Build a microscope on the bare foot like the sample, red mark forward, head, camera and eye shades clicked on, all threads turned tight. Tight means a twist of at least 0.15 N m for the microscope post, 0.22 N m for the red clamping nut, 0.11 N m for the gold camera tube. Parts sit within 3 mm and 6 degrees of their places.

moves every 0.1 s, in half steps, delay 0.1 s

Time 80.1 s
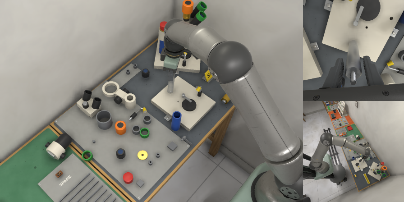C556 R518745447500600500483500401034e544641373

R500500500499392502500
R500500500500392500500
R500500500500392500500
R500500500500392500500
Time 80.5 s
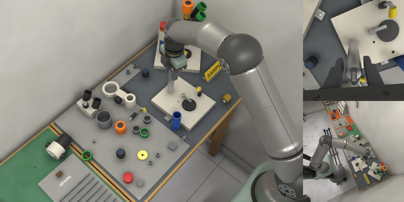C556 R518745447500600500560500420034e551639377

R500500500500392500500
R500500500500392500500
R502498501500392500500
R500500500500392500500e534498522
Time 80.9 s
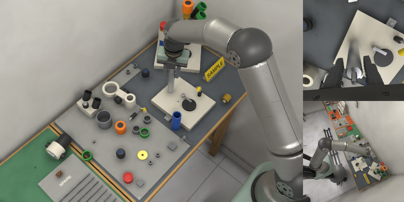C556 R518745447500600500600500490034e556638381

R500500500500392500500
R500500500498394499500
R500500500498394499500
R500502500500392500500
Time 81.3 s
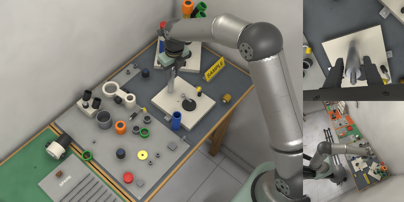C556 R518745447501600500575499566034e563637385

R501500498500392500500
R501500498500392500500
R500500500500392500500
R500500500500392500500
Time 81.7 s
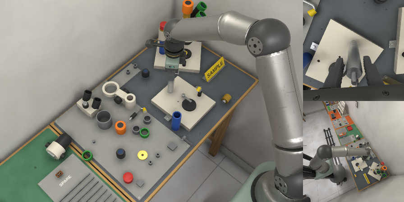C556 R518745447501600500502500600034e569638389

R500500500500392500500
R500500500500392500500
R500500500500392500500
R500500500500396500500
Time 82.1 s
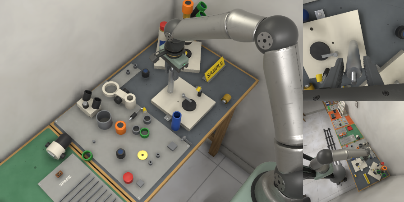C556 R519745447500600501428500570034e575639393

R500500500500430500500
R500500500498472499500
hold
hold
